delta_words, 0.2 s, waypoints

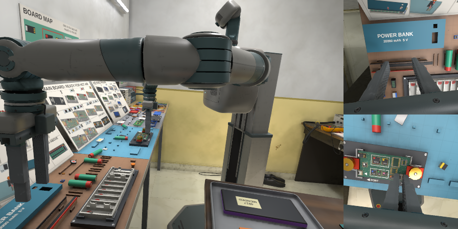R -108 312 980, 0 100 0, 4 0 100, 8. L -277 255 360, 0 100 0, -4 0 100, 50. Base. Camera 352, 2 21 98, 100 -7 0

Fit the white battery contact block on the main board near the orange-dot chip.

R up 2 open 12 L right 0 B500500500
